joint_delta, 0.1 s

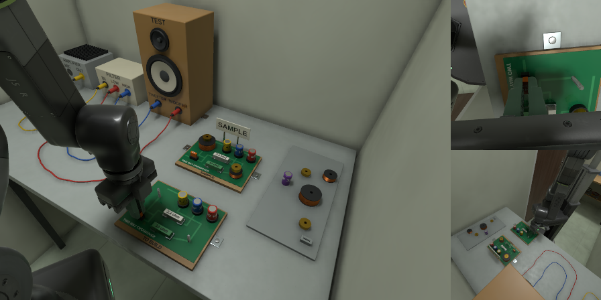R joints -58 39 128 0 13 116, 255 192 837, 0 0 -100, 85 53 0, 6. Torso joints 477. Base. Camera 243 -175 1310, 40 64 -66, 87 -50 5

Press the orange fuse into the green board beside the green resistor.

R500499500501501499515 B500500500
